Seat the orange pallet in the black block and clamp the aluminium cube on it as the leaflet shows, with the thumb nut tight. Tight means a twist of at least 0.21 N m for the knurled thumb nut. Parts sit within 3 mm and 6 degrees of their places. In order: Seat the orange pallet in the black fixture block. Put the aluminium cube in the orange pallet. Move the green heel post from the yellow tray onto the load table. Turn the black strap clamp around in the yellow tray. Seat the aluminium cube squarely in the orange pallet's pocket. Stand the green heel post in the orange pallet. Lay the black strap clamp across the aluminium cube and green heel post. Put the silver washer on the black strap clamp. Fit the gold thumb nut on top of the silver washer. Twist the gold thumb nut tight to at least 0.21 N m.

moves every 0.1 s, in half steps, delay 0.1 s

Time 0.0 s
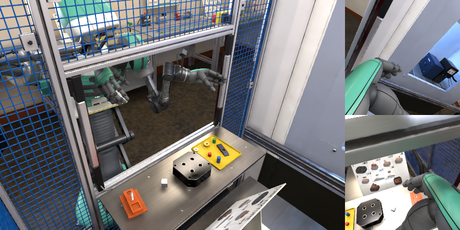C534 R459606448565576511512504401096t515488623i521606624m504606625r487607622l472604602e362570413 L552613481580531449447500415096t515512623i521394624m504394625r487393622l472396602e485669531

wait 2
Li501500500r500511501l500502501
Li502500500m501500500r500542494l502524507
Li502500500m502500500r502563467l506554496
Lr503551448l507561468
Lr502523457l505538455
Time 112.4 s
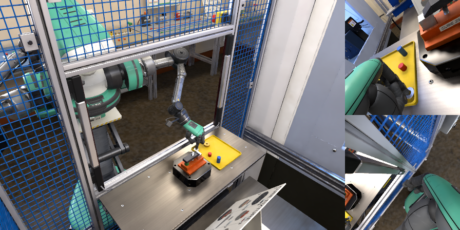C534 R415610438576558531471571436096t515488623i521606624m504606625r487607622l472604602e336614397 L535698476515598492414518548000t521456580i518452625m506456575r490460567l477461560e511620571

Li499500500
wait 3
L503500500
L506502501
L510502500
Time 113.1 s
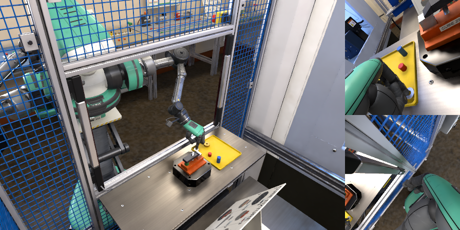C534 R415610438576558531471571436096t515488623i521606624m504606625r487607622l472604602e336614397 L536698476515598492414518548000t521456580i517453624m506456575r490460567l477461560e511620571

L514502499
L520504497
L523504497i499498501
L526504497
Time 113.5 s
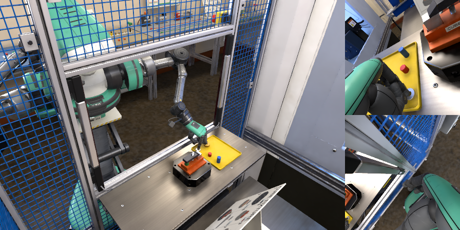C534 R415610438576558531471571436096t515488623i521606624m504606625r487607622l472604602e336614397 L539698476515598491414518548000t521456580i518455624m506456575r490460567l477461560e512621570

L528504496i499496501
L528504496
L528506496
L524506499
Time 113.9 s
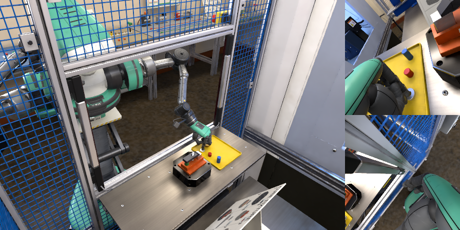C534 R415610438576558531471571436096t515488623i521606624m504606625r487607622l472604602e336614397 L544699475515598491414518548000t521456580i518455623m506456575r490460567l477461560e512622570

L517504499
L510504500i498492502
Li499494502
hold
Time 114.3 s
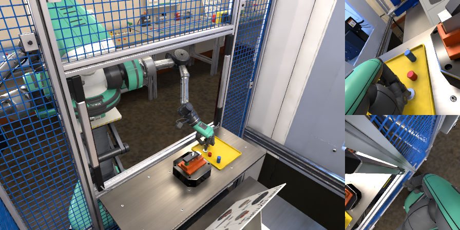C534 R415610438576558531471571436096t515488623i521606624m504606625r487607622l472604602e336614397 L547699475515598491414518548000t521457580i518455624m506456575r490460567l477461560e512623570

Li499494502
L500500500i498493502
L500484500
L502468499
L502462499i500501500
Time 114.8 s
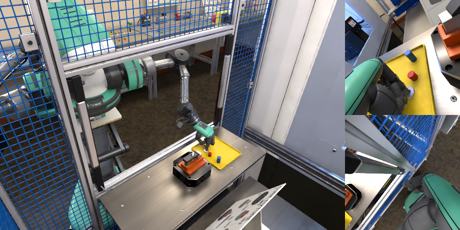C534 R415610438576558531471571436096t515488623i521606624m504606625r487607622l472604602e336614397 L547697475515598492414517548000t521456580i517449625m506456575r490460567l477461560e512622570

L500468500i500503499
hold
hold
L500500500i500501500
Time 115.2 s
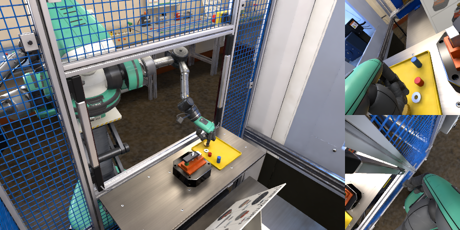C534 R415610438576558531471571436096t515488623i521606624m504606625r487607622l472604602e336614397 L548691475516598492414518548000t521456580i517451625m506456575r490460567l477461560e511619571

hold
Li500499500
Lt499499510i498488503
Lt497512533i497467504
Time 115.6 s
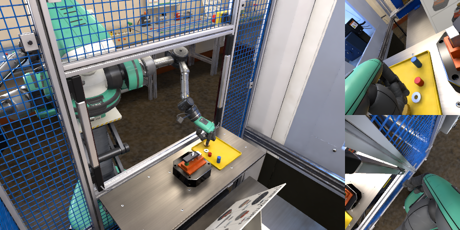C534 R415610438576558531471571436096t515488623i521606624m504606625r487607622l472604602e336614397 L548691475515598492414518548000t521456581i517453624m506456575r490460567l477461560e511619571

Lt495538543i497452501l501500500
Lt495551531i499456497
Lt497543511i501469495l501500500
Lt499523498
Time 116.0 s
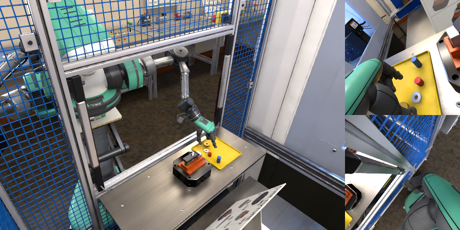C534 R415610438576558531471571436096t515488623i521606624m504606625r487607622l472604602e336614397 L548691475515598492414518548052t516497626i514405627m506456575r490460567l478461560e511619571

Lt500509498
hold
hold
L500488500t500492501i500504501
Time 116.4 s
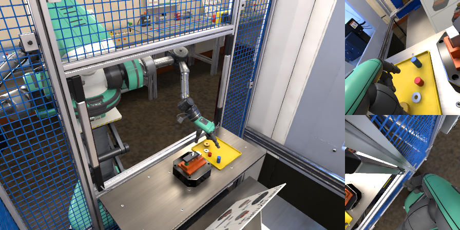C534 R415610438576558531471571436096t515488623i521606624m504606625r487607622l472604602e336614397 L548691475515598492414518548071t515512623i515395624m506456575r490460567l478461560e511619571

L500474500t500489501i500509501
L500468500t499487501i499511501
L500470500501498502500t500490497i500513496
L500476500501498504500t500489491i500513490
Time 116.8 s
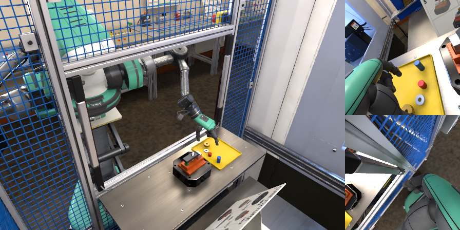C534 R415610438576558531471571436096t515488623i521606624m504606625r487607622l472604602e336614397 L548686475515598492414518548053t515499624i515406625m506456575r490460567l478461560e510616571

L500484500503496508500t501487483i501513483
L502492499503496508500i501511487
L500498497503496508500t500490491i501510493
L499500498505496509500t499499499i499500500r500500499
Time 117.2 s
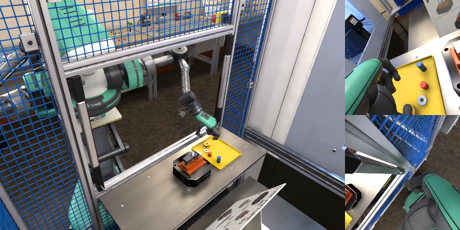C534 R415610438576558531471571436096t515488623i521606624m504606625r487607622l472604602e336614397 L548684475511599494412512546030t516485608i516423609m506456575r490460567l478461560e511616571

L500502500505496509500t500492498i500505498m500500498r500499498l501500498
L500502500503496508500t500499499i500503499m500500499r500499500l501500500
L502502499503494508500t501498498m500500501
L502504499505494509500i500502500m500500501r500500501l500500501
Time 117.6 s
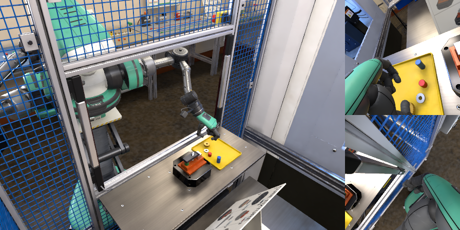C534 R415610438576558531471571436096t515488623i521606624m504606625r487607622l472604602e336614397 L547684474505600497410506543022t516479607i517429607m506456573r490459566l479461559e512619570

L500510500505496509500t500493498i501507497m500500498r500500498l500500498
L500518500t500498500i500500501m501500500r500501500l500499500
L500524500501498502500t500496500i500503500m500500499r500500499l500500499
L500528500t500502501i499496501m500500501r500500501l500500501
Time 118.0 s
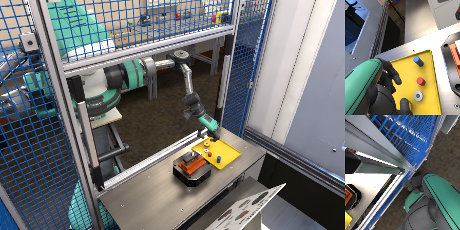C534 R415610438576558531471571436096t515488623i521606624m504606625r487607622l472604602e336614397 L547687474500600500409500541017t516476606i517432607m507457573r490460565l479461559e513623569

L500530500
L500530500m500500501
L500528500500500500500
L498528501
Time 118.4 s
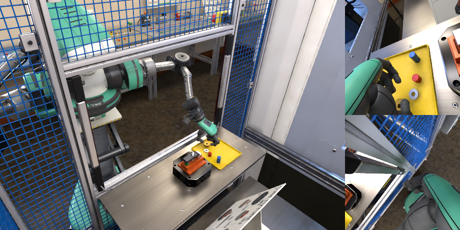C534 R415610438576558531471571436096t515488623i521606624m504606625r487607622l472604602e336614397 L547693474500600500409500541020t516477606i517429607m506457574r490460566l478461559e513626568

L498528501
L500528500
L500524500
L498514501
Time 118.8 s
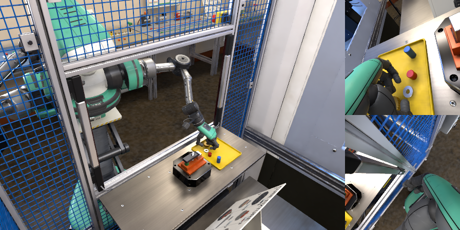C534 R415610438576558531471571436096t515488623i521606624m504606625r487607622l472604602e336614397 L547699474499600500409500541020t516477606i517429607m506456574r490460566l478461559e514629567

L500504500
L500500500
hold
hold
L503504500
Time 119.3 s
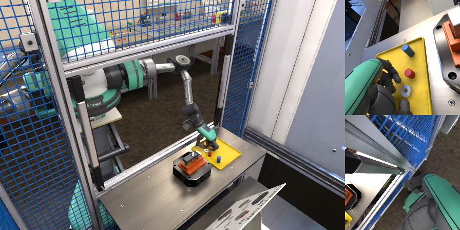C534 R415610438576558531471571436096t515488623i521606624m504606625r487607622l472604602e336614397 L547701474500600500409500541020t516477606i517429607m506456574r490460566l478461559e514630567

L503506500
L504508499
L504508499
L503510500
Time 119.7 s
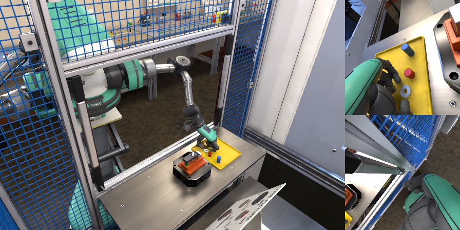C534 R415610438576558531471571436096t515488623i521606624m504606625r487607622l472604602e336614397 L548702474500600500409500540020t516477606i517429607m506456574r490460566l478461559e514631566

L502510499
L500508500
L500506500
L500504500
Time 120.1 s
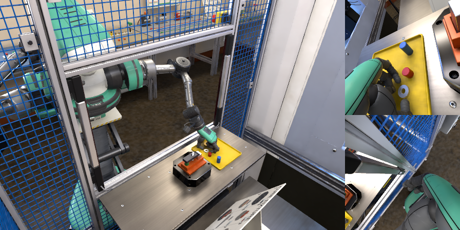C534 R415610438576558531471571436096t515488623i521606624m504606625r487607622l472604602e336614397 L548704474500600500409500541020t516477606i517429607m506456574r490460566l478461559e514632566

L500504500i500500501
L500500500
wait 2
Li500499501
L498500501
hold
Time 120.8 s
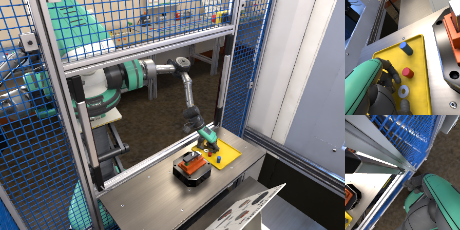C534 R415610438576558531471571436096t515488623i521606624m504606625r487607622l472604602e336614397 L549704474500600500409500540020t516477606i517429607m506456574r490460566l478461559e514632566

Lt501495500i500505500
hold
hold
Li500505500
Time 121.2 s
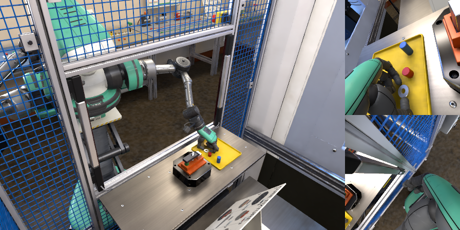C534 R415610438576558531471571436096t515488623i521606624m504606625r487607622l472604602e336614397 L548704474500600500409500541014t517473606i517433607m506456574r490460566l478461559e514632566

Lt500499500
Lt500498500i500504500
Lt500497500i500500501
Lt500500499i500501499
L500502500t500498499i500503499m500500497r500500497l501500498
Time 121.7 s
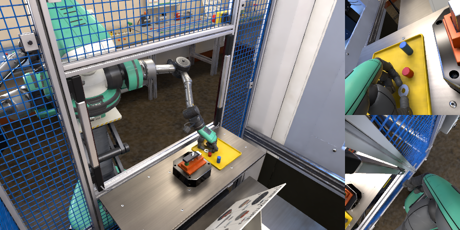C534 R415610438576558531471571436096t515488623i521606624m504606625r487607622l472604602e336614397 L548704474500600500409500541010t517472606i518436607m506457574r490460566l478461559e514632566

hold
Lt501497499i501504499m500500497r500500497l501500497
Li501504499m500500497r500500497
Lm500500497r500500497l500500498
Lm500500497r500500497l500500498
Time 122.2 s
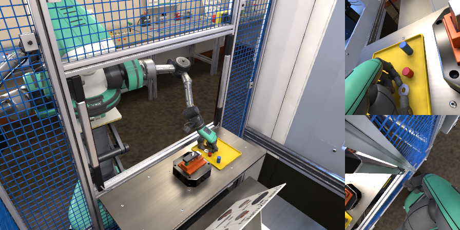C534 R415610438576558531471571436096t515488623i521606624m504606625r487607622l472604602e336614397 L548704474500600500409500540009t518471606i518437607m506456570r490460562l479461556e514632566

Lm500500497r500500497l500500498
hold
Lm500500497r500499498l500499498
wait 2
L500496500m500499499r499498499l500499499
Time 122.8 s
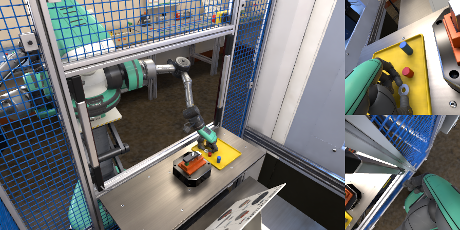C534 R415610438576558531471571436096t515488623i521606624m504606625r487607622l472604602e336614397 L548704474500600500409500541009t518470606i518437607m506456565r490459558l479460553e514632566

L500486500
L500470500
L498454497
L491432482
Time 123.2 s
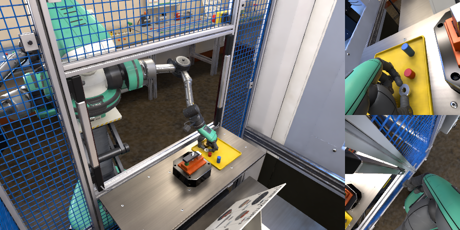C534 R415610438576558531471571436096t515488623i521606624m504606625r487607622l472604602e336614397 L548701474500600500409500540009t518470606i518437608m506455564r490458557l478459552e514630566

L483414465
L467420442
L455436424
L450448415
